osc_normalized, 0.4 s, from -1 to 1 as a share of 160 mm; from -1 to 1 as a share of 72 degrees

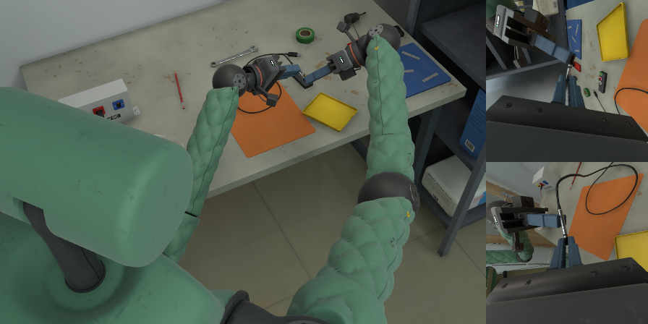R 966 35 180, -39 76 -52, 78 -4 -63, 7. L 966 82 193, 80 -51 -32, -5 47 -88, 7. Camera -128 -294 1224, 57 28 -77, 40 -92 -4

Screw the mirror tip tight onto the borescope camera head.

[-0.001, 0.001, -0.001, 0.008, 0.002, -0.011, 0.61, 0.001, 0.002, -0.003, -0.007, 0.007, 0.004, 1.00]
